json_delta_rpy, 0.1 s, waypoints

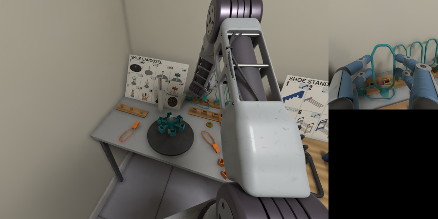R 925 -367 154, 60 -69 -41, -77 -63 -5, 54, tips 18 -35 147, 18 35 147, -18 36 146, -18 -34 147. Base. Head -19 44. Camera 252 163 698, 68 -23 -69, -32 -95 0

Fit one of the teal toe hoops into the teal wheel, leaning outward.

{"arm": {"position": {"x": -52.2, "y": 56.1, "z": 24.1}, "rotation": {"roll": -0.8, "pitch": -2.1, "yaw": -15.1}, "grip": 0.32, "thumb": {"thumb_x": 0.0, "thumb_y": 3.1, "thumb_z": 0.1}, "index": {"index_x": 0.0, "index_y": -5.6, "index_z": -0.8}, "middle": {"middle_x": 0.0, "middle_y": -5.6, "middle_z": -0.7}, "ring": {"ring_x": 0.0, "ring_y": 4.5, "ring_z": -0.6}}, "base": {"forward": 0.4, "left": 0.2, "turn_left": -0.1}, "head": {"pan": -0.4, "tilt": 0.0}}
